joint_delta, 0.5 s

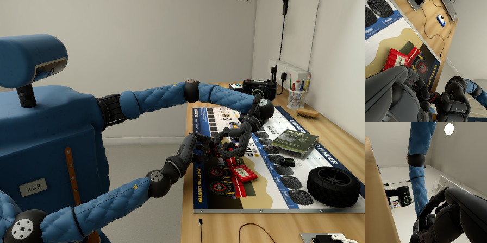R joints 74 -22 -74 62 -15 17 33, 452 401 964, 33 91 -26, -51 40 76, 10, tips 12 28 123, 25 65 125, 6 45 63, -14 42 57. L joints -55 105 62 74 157 -95 22, 467 398 973, -60 -79 -13, -65 39 65, 0, tips 17 -36 108, 25 -54 109, 6 -45 64, -14 -42 56. Torso joints 209. Camera 907 -133 1333, -69 63 -37, 68 73 -3

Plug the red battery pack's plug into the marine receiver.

R500500500500500500500490t507524492i498475490m500500500r500499501 L497501498498501501495500t501492496i499507495m500500500r500500500
